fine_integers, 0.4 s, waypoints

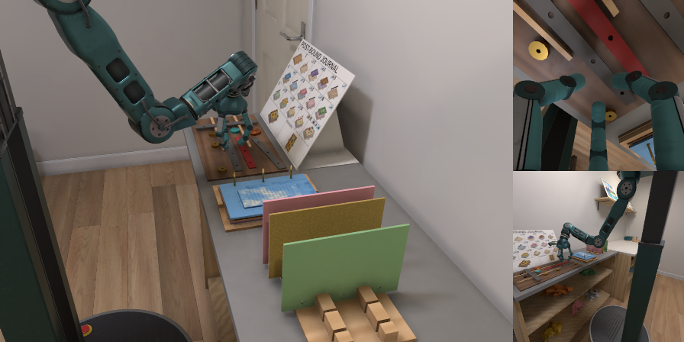R 430 214 65, 0 0 -100, 30 -95 0, 36, tips 0 -26 152, 23 13 153, -23 13 153. Base. Camera 212 -948 630, 21 84 -49, 97 -25 0
42953,21371,6457,31010,4817,16,3590,0,-2632,15222,2282,1318,15280,-2258,1304,15255,0,0,0

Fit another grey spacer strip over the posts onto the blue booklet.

43032,21362,2213,30471,7494,17,3569,0,-2640,15221,2292,1319,15275,-2201,1303,15254,4,1,-2
